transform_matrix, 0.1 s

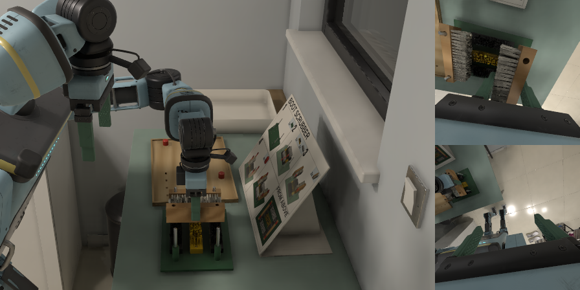R 352 -251 495, 0 0 -100, 0 -100 0, 110. L 499 33 148, 0 0 -100, 10 -99 0, 50. Base. Camera 580 -1086 960, -2 87 -49, 100 4 3
right matrix: 1.000 0.000 0.000 0.352 0.000 -1.000 0.000 -0.251 0.000 0.000 -1.000 0.495; gripper: 0.110
left matrix: 0.995 0.102 0.001 0.499 0.102 -0.995 0.005 0.033 0.001 -0.005 -1.000 0.148; gripper: 0.050
base: 0.000 0.000 0.000

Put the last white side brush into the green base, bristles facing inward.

right matrix: 1.000 0.000 0.000 0.352 0.000 -1.000 0.000 -0.251 0.000 0.000 -1.000 0.496
left matrix: 0.995 0.102 0.003 0.503 0.102 -0.995 0.003 0.023 0.003 -0.003 -1.000 0.141; gripper: 0.038
